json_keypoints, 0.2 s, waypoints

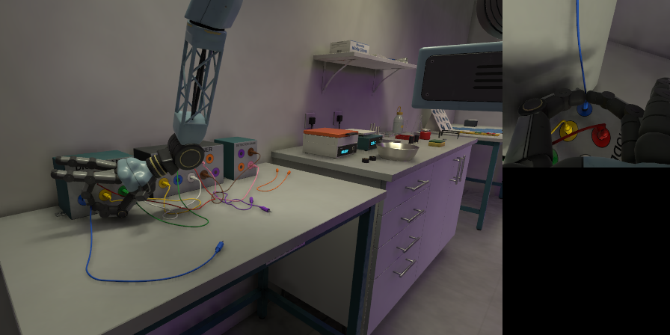R 843 411 49, 50 72 -48, 5 53 85, 0, tips 0 -13 158, 30 121 161, 0 9 161, -30 124 157. Camera 68 702 330, 62 -74 -24, -76 -65 2
{"arm": {"points": [783.6, 324.5, 107.3, 842.5, 405.9, 41.0, 843.5, 416.5, 57.9], "thumb": [0.0, -12.8, 158.0], "index": [30.3, 120.8, 160.5], "middle": [0.0, 8.7, 160.7], "ring": [-30.3, 124.4, 156.8]}}

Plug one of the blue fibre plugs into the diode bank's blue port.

{"arm": {"points": [788.5, 324.0, 108.1, 847.4, 405.4, 41.7, 848.4, 416.0, 58.6], "thumb": [0.0, -12.8, 157.0], "index": [30.3, 124.6, 157.6], "middle": [0.0, 6.0, 160.3], "ring": [-30.3, 124.1, 156.6]}}
